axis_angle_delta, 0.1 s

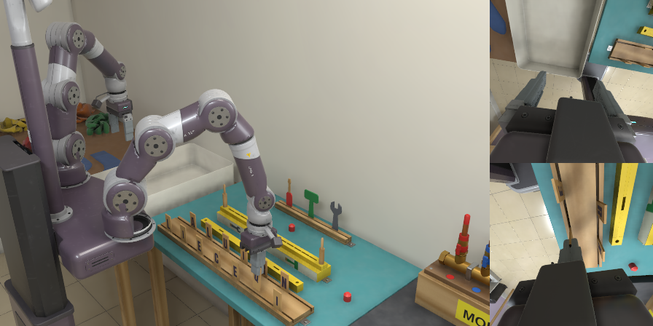R 346 -356 941, -8 0 -100, 100 0 -8, 3. L 334 347 1150, 0 0 -100, 0 -100 0, 94. Base. Camera -475 -1314 1860, 58 70 -42, 77 -64 -2

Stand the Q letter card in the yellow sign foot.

right position: 1.2 1.7 4.5; rotation: 1.00 0.08 0.04 0.4; gripper: 0.0
left position: 0.0 0.0 0.0
base: 0.0 0.0 0.0
